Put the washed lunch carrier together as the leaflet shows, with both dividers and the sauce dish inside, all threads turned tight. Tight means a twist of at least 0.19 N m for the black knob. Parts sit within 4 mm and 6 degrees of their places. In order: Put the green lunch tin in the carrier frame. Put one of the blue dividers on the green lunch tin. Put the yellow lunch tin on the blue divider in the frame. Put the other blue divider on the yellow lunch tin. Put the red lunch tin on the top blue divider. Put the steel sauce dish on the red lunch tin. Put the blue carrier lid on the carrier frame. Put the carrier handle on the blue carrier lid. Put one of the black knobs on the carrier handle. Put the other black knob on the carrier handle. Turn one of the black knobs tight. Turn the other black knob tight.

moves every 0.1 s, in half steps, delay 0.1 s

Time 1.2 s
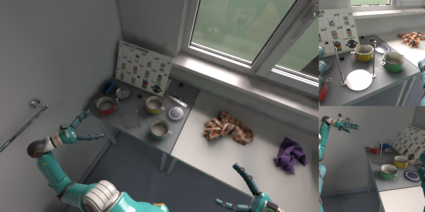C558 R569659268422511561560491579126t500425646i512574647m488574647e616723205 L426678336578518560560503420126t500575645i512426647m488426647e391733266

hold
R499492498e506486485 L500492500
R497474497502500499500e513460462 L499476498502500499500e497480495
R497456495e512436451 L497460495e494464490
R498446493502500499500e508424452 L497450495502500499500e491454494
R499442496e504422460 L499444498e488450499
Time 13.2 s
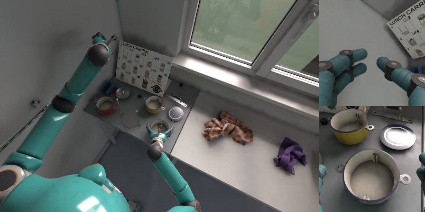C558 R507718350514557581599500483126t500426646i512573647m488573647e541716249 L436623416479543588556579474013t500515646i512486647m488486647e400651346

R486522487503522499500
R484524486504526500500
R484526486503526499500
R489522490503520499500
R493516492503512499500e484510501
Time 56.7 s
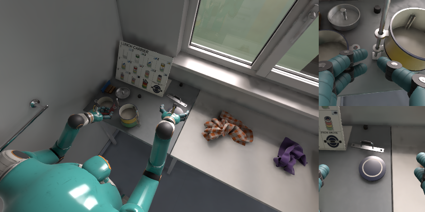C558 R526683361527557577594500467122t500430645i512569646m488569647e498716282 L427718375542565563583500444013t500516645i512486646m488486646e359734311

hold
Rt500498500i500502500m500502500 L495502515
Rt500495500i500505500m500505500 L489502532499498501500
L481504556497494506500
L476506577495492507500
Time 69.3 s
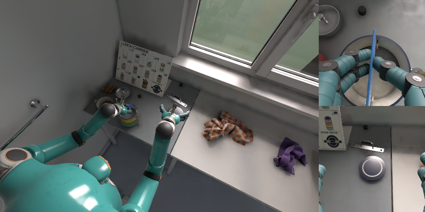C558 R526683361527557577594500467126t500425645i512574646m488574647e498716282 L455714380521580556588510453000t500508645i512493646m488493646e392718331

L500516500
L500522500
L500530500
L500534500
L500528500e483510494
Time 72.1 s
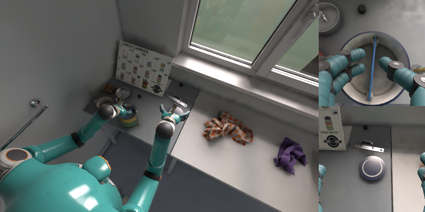C558 R526683361527557577594500467126t500425645i512574646m488574647e498716282 L453712377525579556590503456032t500525646i512476647m488476647e391721328

L455450460495494459500t500528500i500471500m500472500e480528470
L445462470493498463500t500527500i500471500m500472500
L438486483494502473500t500529499i500472500m500472500
L438510500496506481500t500517500i500483500m500483500
L440526526503504489500t500509500i500489499m500488499
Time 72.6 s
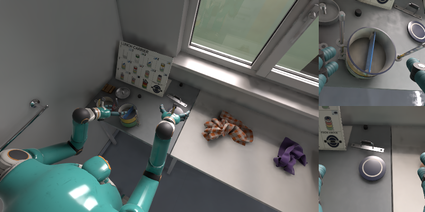C558 R526683361527557577594500467126t500425645i512574646m488574647e498716282 L440702369549569553586471459117t500568646i512434647m488434647e382730318

L442534546512502492500t500505499
L441544557516496499500t500503499
L437552561518490505500e426518462
L436554557519484512500e432514462
L434556550521480516500e445512458
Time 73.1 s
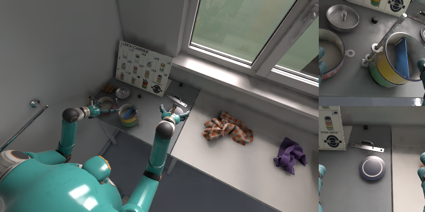C558 R526683361527557577594500467126t500425645i512574646m488574647e498716282 L425712381550562561586473457126t500574645i512428647m488427646e367735310

L438556541520480519500e454512453
L441554530522482521500e461508452
L454538518519486518500e470506459
L470528509512492513500
L486514505507496507500
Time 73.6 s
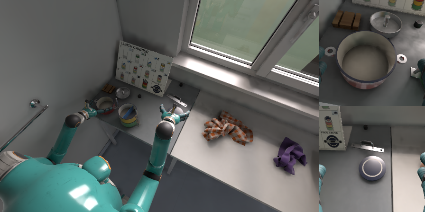C558 R526683361527557577594500467126t500425645i512574646m488574647e498716282 L408726391528556578595496468126t500575645i512427647m488427646e354737298

hold
hold
L501514499
L503532500499500499500
L504550502
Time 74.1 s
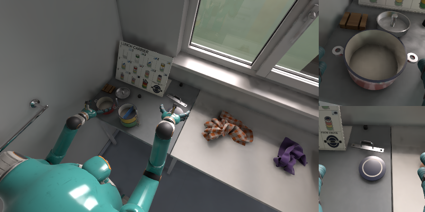C558 R526683361527557577594500467126t500425645i512574646m488574647e498716282 L407730391525554580595500470126t500575645i512427647m488427646e353738294

L506560503
L508554509e498502486
L509538516e501500501
L510522523e508498514
L510510523
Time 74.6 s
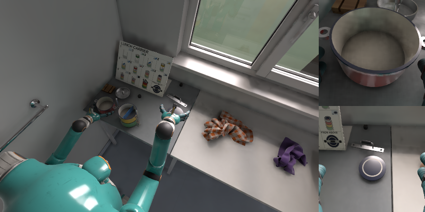C558 R526683361527557577594500467126t500425645i512574646m488574647e498716282 L408742393526554580595500469126t500575645i512427647m488427646e353739291

L505502514
L501500504
hold
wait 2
Lt500495500i500504500m500505500
Lt500487500i500512500m500512500
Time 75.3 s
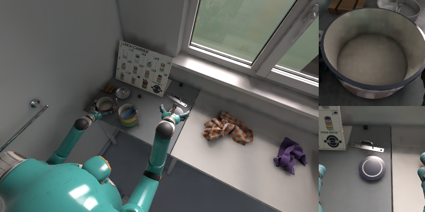C558 R526683361527557577594500467126t500425645i512574646m488574647e498716282 L410743397526554580595500469126t500574645i512427647m488427646e354738293

Li500512500m500512500
Lt500491500i500507500m500507500
Lt500498502i500501501m500500501
Lt500489504i500508503m500506503
Lt500480505i500516504m500514504
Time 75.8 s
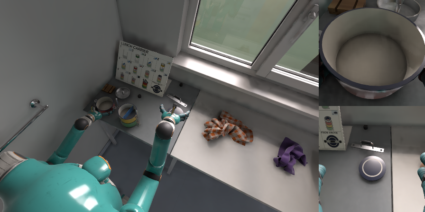C558 R526683361527557577594500467126t500425645i512574646m488574647e498716282 L410743397526554580595500469112t500565646i512435647m488436647e354738293

Lt500480503m500515503
L500498500t500478501i500519502m500517501
L499486499t500479501
L497470494
L496452493500500500500m500515502
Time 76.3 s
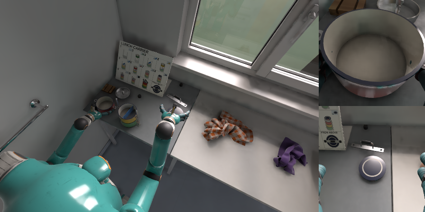C558 R526683361527557577594500467126t500425645i512574646m488574647e498716282 L409740396526555580595500469109t500564646i512437648m488439647e355738294

L498438491
L500420492500502500500e501490543
L502406490500504500500
L506400489500506500500
L515398486500506500500
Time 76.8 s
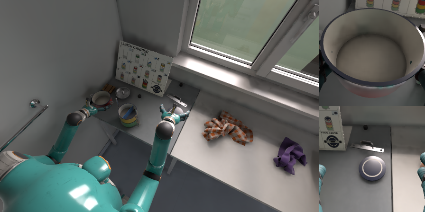C558 R526683361527557577594500467126t500425645i512574646m488574647e498716282 L410718393528555579594499467109t500564646i512437648m488438647e357736306

L522398482500506500500e535472579
L529404478499506501500e541466579
L538412473499506501500e555462574
L549416465500508500500e562460568
L561430457500510500500e569462556
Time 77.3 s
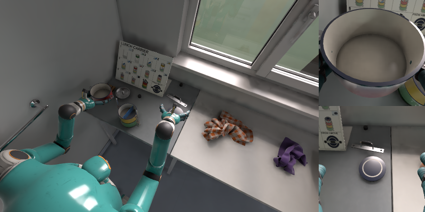C558 R526683361527557577594500467126t500425645i512574646m488574647e498716282 L419692387532555577592499462109t500564646i512437648m488438647e370726326

L568444450500510500500e563464545
L577468442500512500500e508450561
L580494439500512500500e463436575
L570530446500510500500e470468538
L564556457499510499500e493512490
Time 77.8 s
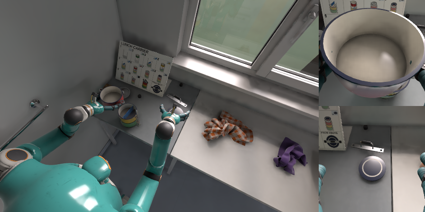C558 R526683361527557577594500467126t500425645i512574646m488574647e498716282 L439687372539555574589500453109t500564646i512437648m488438648e373714341

L552574471499508499500e487536466
L534576487500506500500e470536462
L518564499500506500500e467528470
L507540505
L503522503
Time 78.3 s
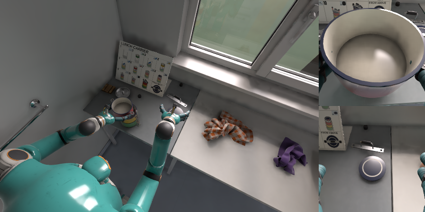C558 R526683361527557577594500467126t500425645i512574646m488574647e498716282 L448704369543555572586500449109t500564646i512437648m488438647e369721334

hold
hold
hold
L506488503503496497500
L512478508506494495500
L518480519504494496500
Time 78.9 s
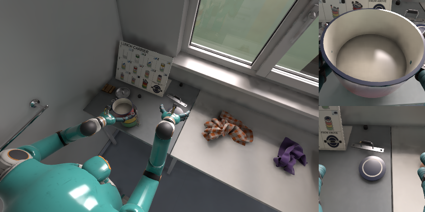C558 R526683361527557577594500467126t500425645i512574646m488574647e498716282 L449704369542553573587499450109t500564646i512437648m488438647e370722333

L520490528
L513502520501498499500
L505512509e492500500
L501516501
L500516500
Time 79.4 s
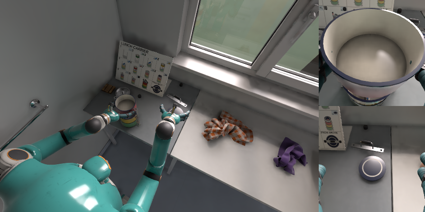C558 R526683361527557577594500467126t500425645i512574646m488574647e498716282 L452704374541552575588499452109t500564646i512437648m488438647e371721333

L500524500
L500532500
L500534500
L499530499
L499524499e486506494
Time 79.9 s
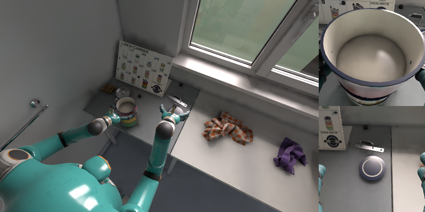C558 R526683361527557577594500467126t500425645i512574646m488574647e498716282 L452711374541552575588499452109t500564646i512437648m488438647e367724329

L500518500
L500510500
hold
hold
hold
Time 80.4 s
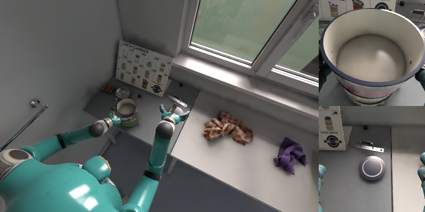C558 R526683361527557577594500467126t500425645i512574646m488574647e498716282 L452714374541551575588499452110t500564646i512437647m488438647e366725329

Lt500489501i500509501m500508501
L500498500t500499500i500500501m500500501
Lt500501500i500498500m500498500
Lt500502500i500497500m500497500
Lt500504500i500497500m500497500
hold
L493502490t500503500i500499500m500498500
L487502480m500498500
L485502475i500499500
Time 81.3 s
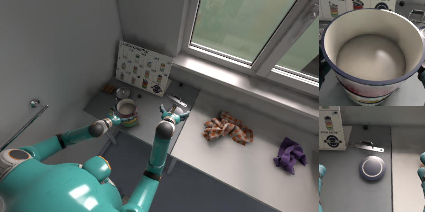C558 R526683361527557577594500467126t500425645i512574646m488574647e498716282 L451714372542551575588499452120t500570646i512432647m488433647e365726328

L487500477i500499499m500498499
L491500487
L496500496
Li500499500
hold
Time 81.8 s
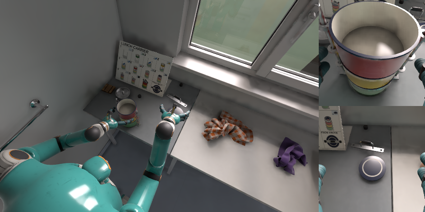C558 R526683361527557577594500467126t500425645i512574646m488574647e498716282 L449714369542551575588499452122t500570646i512431647m488431647e364727326

L500498500t500496500i500504500m500504500
L501486499497498500500t500488500i500512500m500512500e511492512
L503468497496498501500m500512500
L506442500491496502500t500491500i500511500m500512500
L508428503486492502500t500495499i500511500m500512500
L513442505486492502500t500496499i500512500m500512500e569466534
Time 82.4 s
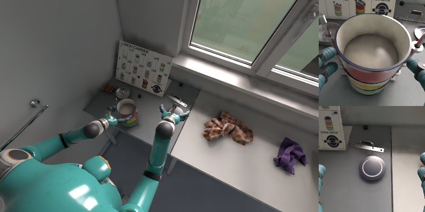C558 R526683361527557577594500467126t500425645i512574646m488574647e498716282 L450703369538557573590497456094t500557646i512446647m488447647e375722332

L512466510489494502500t500495500i500511500m500512500
L511478512493496501500t500493500i500512500m500512500
L511480512493496501500t500491500i500512500m500499500
L512480513493496501500t500491500i500512500m500496500
L522476507494500500500t500491500i500512500e499442558
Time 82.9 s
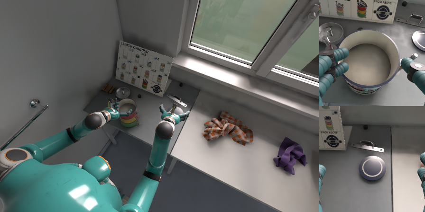C558 R526683361527557577594500467126t500425645i512574646m488574647e498716282 L453697371534563570592494460072t500548646i512462647m488457647e384717336

L519480509493498501500t500491500i500511500e456378612
L514488536484488506500t500490500i500505500e475384591
L522492562476482506500t500488500i500504500e524430538
L531504575472482505500t500488500e543464512
L529516585473480506500t500497499i500505499m500505500e541468506
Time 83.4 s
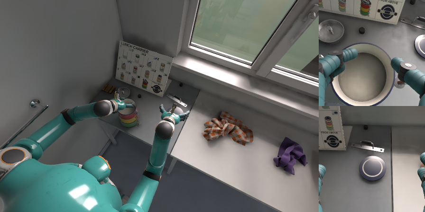C558 R526683361527557577594500467126t500425645i512574646m488574647e498716282 L459693384524575562596492473052t500532646i512473647m488454647e386694353

L516534588474480507500t500498500i500501500m500502500e530474505
L505546591479482506500t500497500m500510500e520480504
L494556588480484505500m500512500e513486502
L484556583483484505500t500497500m500512500e508484503
L473558580486486505500m500512500
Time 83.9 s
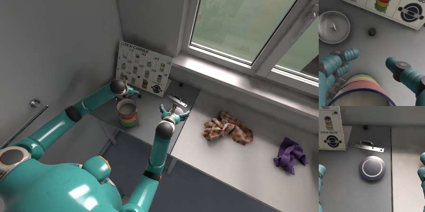C558 R526683361527557577594500467126t500425645i512574646m488574647e498716282 L459706407509588546599494492040t500527646i512474647m488465647e392687354

L463560578488488505500t500494499i500504499m500503500
L453554573490488507500t500500499i500499500m500502500
L445552570491488505500t500501500i500499500m500504500
L441546563493490504500
L438540554493492504500
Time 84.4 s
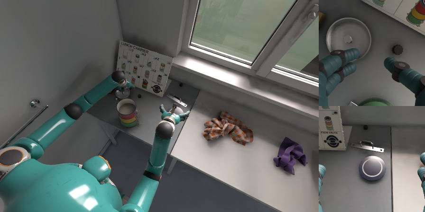C558 R526683361527557577594500467126t500425645i512574646m488574647e498716282 L447720424501593538600498503036t500526645i512475647m488471647e392685355

L450528541494494503500
L468518527
L482508513
hold
hold
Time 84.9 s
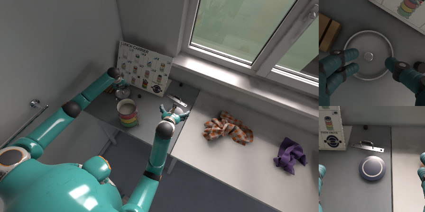C558 R526683361527557577594500467126t500425645i512574646m488574647e498716282 L437725432498594534600500506036t500527645i512474647m488474647e390683357

L499510501
L497524503
L497536503499498501500
L497540503
L499538501
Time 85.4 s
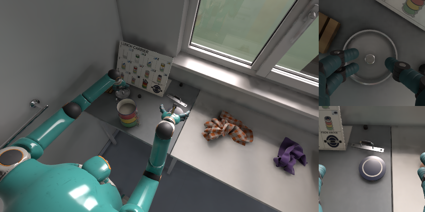C558 R526683361527557577594500467126t500425645i512574646m488574647e498716282 L436732433497594534600500507036t500527645i512474647m488474647e391685356

L497532500
L499526499
L500522500
hold
L500504500
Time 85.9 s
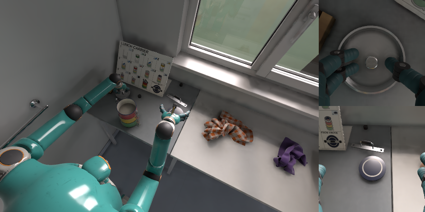C558 R526683361527557577594500467126t500425645i512574646m488574647e498716282 L436739433497594534600500507036t500527645i512474647m488474647e391687355

hold
hold
R506510489496496498500 Lt500495500i500505500m500505500
R511522476492494494500
R520538460485488487500 Li500505500m500505500
R529552446477482484500 Lt500495500i500505500m500505500
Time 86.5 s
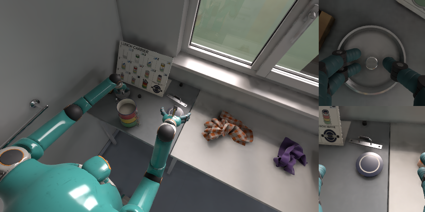C558 R528688356527561575596493472126t500425645i512574646m488574647e500718278 L436739433497594534600500507027t500523645i512478647m488478647e391687355

R536562436471476480500 Lt500495500i500505500m500505500
R535564432468470480500 Li500505500m500505500
R534562433467466479500 Lt500495500i500505500m500505500
R534558433465464477500 Lt500495500i500505500m500505500
R532554435465462480500e565498429 Li500505500m500505500
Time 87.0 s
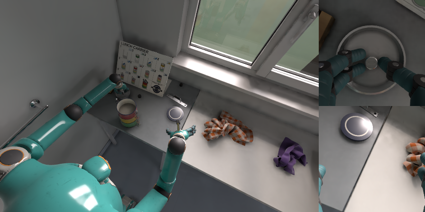C558 R538705337521576561595469505126t500425645i512574646m488574647e513723262 L436739433497594534600500507014t500516645i512485647m488485647e391687355

R529552435465460483500e585482413 Lt500495500i500505500m500505500
R529548435465460483500e593466403 Lt500501500i500505500m500501500
R527544435467458485500e589452404 Lt500497499i500502499m500503499
R524540434468456489500e582440406 Lt500492496i500505497m500506497
R524538432468456492500e574428407 L500498500t500487494i500507496m500509496
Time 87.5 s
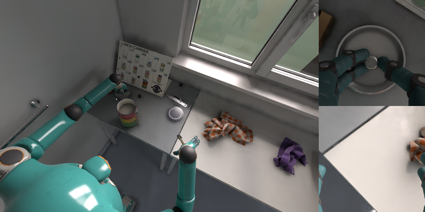C558 R545718321515589543580463547126t500425645i512574646m488574647e532717241 L436739433497594534600500507011t500515646i512488647m488487647e391687355

R523534427469456493500e566418409 L500484500t500490496i500506497m500507497
R520530424470454495500e556412416 L501466499
R517526419470452497500e541418424 L509448492500506500500t500492497i500506498e490484510
R516522414472454499500e519440436 L519436482500512500500t500491497m500508497e493480510
R516518409473454500500e508452435 L528422471499516501500t500490496i500507497e500476508
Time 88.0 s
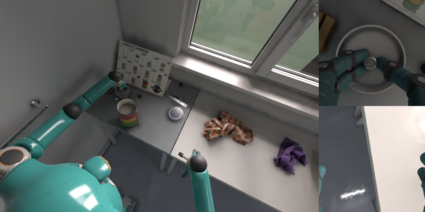C558 R550727297506598519545481587126t500425645i512574646m488574647e549692214 L438728431499594534600500502008t500513645i512488646m488488647e389685356

R515514404474456502500e508434430 L537416460496522501500t500489496i500509497m500510497
R511508406479462503500e504432431 L540414455494526503500t500488495m500510496
R508504414483468505500 L541414453494528503500
R505504435487478504500 L542422448494532503500
R503500459493486501500 L543420444496536501500
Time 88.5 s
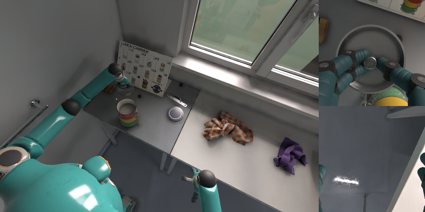C558 R553729274500600502515498599126t500425645i512574646m488574647e549679199 L448708420504595530598502481008t500513645i512489646m488488647e392678358

R501500480 L541432438496536501500
R500500494499498501500 L541438435497536500500
L541444432497536500500e510474502
L540450428497536500500e498462507
L538458424497536500500e491458511
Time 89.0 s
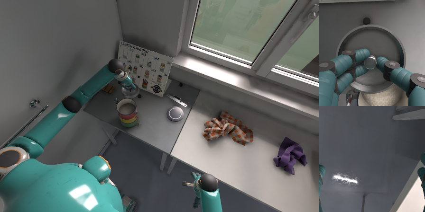C558 R553729270500600500510500599126t500425645i512574646m488574647e548677195 L461688400514596523584501445008t500513645i512489646m488488647e395669359

L538466421496536498500e490458510
L539472415497536497500e491458508
L537472411500536497500e493456504
L538480402500536497500e497454503
L538486402499534496500e506464500
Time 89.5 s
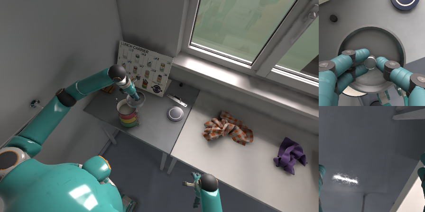C558 R553729270500600500510500599126t500425645i512574646m488574647e548677195 L472681376522596517560500420008t500513645i512489646m488488647e393657361

L538492402499534496500e520486495
L536494401500532497500
L536496398500530497500
L535498399502528496500
L536500398502526496500
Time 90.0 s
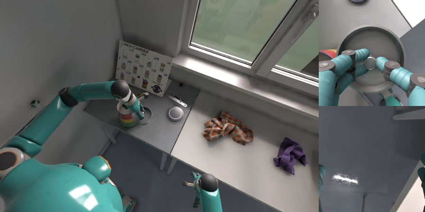C558 R553729270500600500510500599126t500425645i512574646m488574647e548677195 L483680349529595510534499406008t500513645i512489646m488488647e402656358

L535500399502524496500
L533502404502520496500
L530502415500516497500
L522500436500512497500
L514500457501510499500
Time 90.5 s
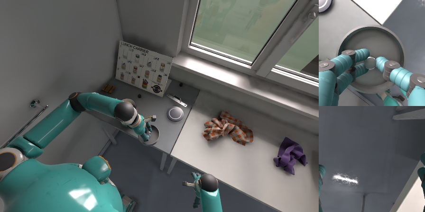C558 R553729270500600500510500599126t500425645i512574646m488574647e548677195 L492680324533594506517500401008t500513645i512489646m488488647e413657352

L508500479
hold
L500500500499500499500
hold
L499498501 B500500501
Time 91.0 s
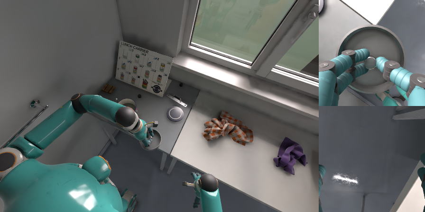C558 R553729270500600500510500599126t500425645i512574646m488574647e548677195 L493680322534594505515500401008t500513645i512489646m488488647e415657351

B501498506
B503494514
B506491525
B508487536
B510484545
